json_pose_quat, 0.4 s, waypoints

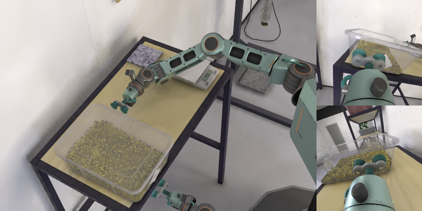R 755 -370 100, 71 71 3, 71 -71 0, 40. L 690 6 85, 71 -70 10, -70 -71 0, 40. Camera 775 782 1459, -10 -63 -77, -97 23 -7
{"right": {"position": [0.755, -0.370, 0.100], "rotation": [0.275, -0.642, -0.267, -0.664], "gripper": 0.040}, "left": {"position": [0.690, 0.006, 0.085], "rotation": [0.280, 0.620, -0.256, 0.686], "gripper": 0.040}}

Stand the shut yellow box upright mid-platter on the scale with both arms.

{"right": {"position": [0.783, -0.342, 0.090], "rotation": [0.275, -0.642, -0.266, -0.664], "gripper": 0.000}, "left": {"position": [0.715, -0.025, 0.091], "gripper": 0.000}}
